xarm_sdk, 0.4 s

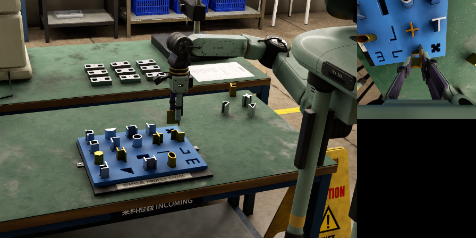R 565 358 120, 0 -1 -100, 99 -16 0, 22. Base. Camera -870 901 851, 84 -32 -44, -34 -94 4
arm.set_servo_cartesian([565.1, 358.3, 119.9, -179.9, 0.4, 80.7])
arm.set_gripper_position(155)
base.move(0.0, 0.0, 0.0)

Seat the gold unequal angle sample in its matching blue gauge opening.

arm.set_servo_cartesian([494.6, 409.1, 91.7, -179.8, 0.2, 89.4])
arm.set_gripper_position(85)
base.move(-0.1, 0.2, 0.0)
